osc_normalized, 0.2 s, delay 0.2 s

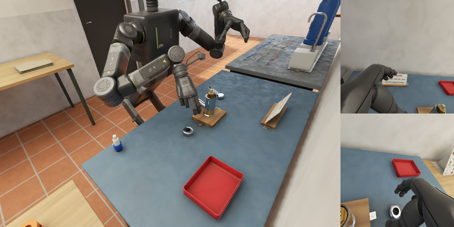R 440 -248 129, 11 18 -98, 75 -66 -4, 64, tips 15 7 124, 24 86 125, 6 86 125, -10 40 66, -21 39 59. L 421 126 322, 21 -71 -67, -98 -18 -11, 96, tips 15 12 123, 21 -106 124, 4 -106 125, -13 -107 122, -28 -104 102. Base. Camera 762 -755 546, -54 59 -60, 77 64 -7

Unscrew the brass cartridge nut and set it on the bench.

[0.009, 0.081, 0.069, -0.012, 0.032, -0.157, -0.32, 0.000, 0.000, 0.000, 0.000, 0.000, 0.000, 0.000, 0.000, 0.000, 0.000, 0.000, 0.000, 0.000, 0.000, 0.000, 0.000, 0.000, 0.000, 0.000, 0.000, 0.000, -1.00, 0.000, 0.000, 0.000, 0.000, 0.000, 0.000, 0.000, 0.000, 0.000, 0.000, 0.000, 0.000, 0.000, 0.000, 0.000, 0.000, 0.000, 0.000]
